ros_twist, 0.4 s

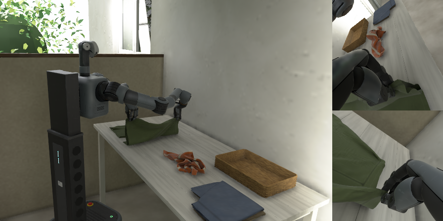R 646 -327 943, -2 -1 -100, 60 80 -2, 0, tips 17 42 123, 25 59 124, 6 57 125, -13 51 121. L 282 -175 986, 0 3 -100, 12 99 3, 0, tips 15 -34 123, 24 -48 124, 6 -48 125, -13 -48 121. Base. Camera -1033 -1388 1548, 79 55 -27, 58 -81 4

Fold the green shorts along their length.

right_twist: {linear: {x: 0.051, y: 0.098, z: 0.019}, angular: {x: -0.01, y: -0.02, z: -0.04}}
right_gripper: {position: 0.000}
right_thumb: {thumb_x: 0.000, thumb_y: 0.000, thumb_z: 0.000}
right_index: {index_x: 0.000, index_y: 0.000, index_z: 0.000}
right_middle: {middle_x: 0.000, middle_y: 0.000, middle_z: 0.000}
right_ring: {ring_x: 0.000, ring_y: 0.000, ring_z: 0.000}
left_twist: {linear: {x: 0.084, y: 0.165, z: 0.022}, angular: {x: 0.02, y: -0.01, z: 0.04}}
left_gripper: {position: 0.000}
left_thumb: {thumb_x: 0.000, thumb_y: 0.000, thumb_z: 0.000}
left_index: {index_x: 0.000, index_y: 0.000, index_z: 0.000}
left_middle: {middle_x: 0.000, middle_y: 0.000, middle_z: 0.000}
left_ring: {ring_x: 0.000, ring_y: 0.000, ring_z: 0.000}
cmd_vel: {linear: {x: 0.000, y: 0.000}, angular: {z: 0.000}}
